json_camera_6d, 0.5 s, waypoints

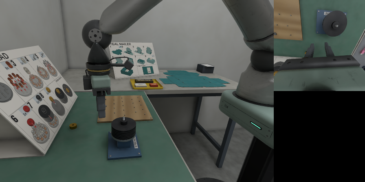R -114 62 480, -4 94 35, 33 34 -88, 36. Base. Camera 1133, 4 -94 -35
{"arm": {"position": [-0.114, 0.062, 0.480], "rotation": [0.944, -0.079, 0.319, 0.326, 0.339, -0.882], "gripper": 0.036}, "base": [0.000, 0.000, 0.000]}

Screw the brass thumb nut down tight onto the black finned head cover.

{"arm": {"position": [-0.161, 0.067, 0.503], "rotation": [0.603, -0.257, 0.755, 0.797, 0.241, -0.554], "gripper": 0.036}, "base": [0.000, 0.000, 0.000]}
